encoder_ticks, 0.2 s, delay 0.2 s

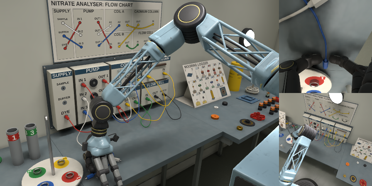R joints 10 65 46 101 -56 37 -115, 659 310 4, -5 17 -98, -100 2 5, 15, tips 0 -20 157, 30 125 157, 0 19 160, -30 124 157. Torso joints 522. Base. Camera 13 701 652, 67 -65 -37, -68 -73 3
2159,2786,2571,3199,1410,2472,742,15,0,-20,157,30,125,157,0,19,160,-30,124,157,522,0,0,2048

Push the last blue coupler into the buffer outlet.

2159,2787,2571,3198,1411,2473,741,2,0,-14,157,30,125,157,0,10,160,-30,125,157,522,0,0,2048
